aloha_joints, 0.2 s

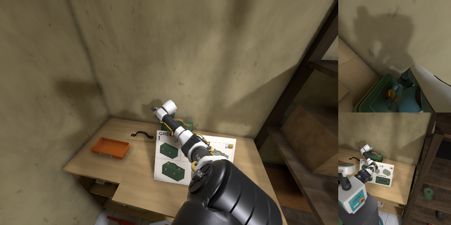R joints 25 42 59 14 -62 41, 472 -661 945, 0 1 -100, 56 -83 -1, 10, tips 15 30 124, 16 65 125, 7 44 64, -9 41 56, -22 41 51. Torso joints 451. Base. Head -54 37. Camera 41 -78 1568, 47 -65 -60, -81 -58 0
[0.445, 0.739, 1.028, 0.250, -1.079, 0.721, 0.10, 0.015, 0.030, 0.124, 0.016, 0.065, 0.125, 0.007, 0.044, 0.064, -0.009, 0.041, 0.056, -0.022, 0.041, 0.051, 0.451, 0.000, 0.000, 0.000, -0.951, 0.641]

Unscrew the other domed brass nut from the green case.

[0.610, 0.627, 0.839, -0.077, -1.226, 1.119, 0.11, 0.015, 0.028, 0.124, 0.016, 0.065, 0.125, 0.007, 0.044, 0.068, -0.010, 0.041, 0.059, -0.022, 0.040, 0.054, 0.451, 0.000, 0.000, 0.000, -0.951, 0.641]
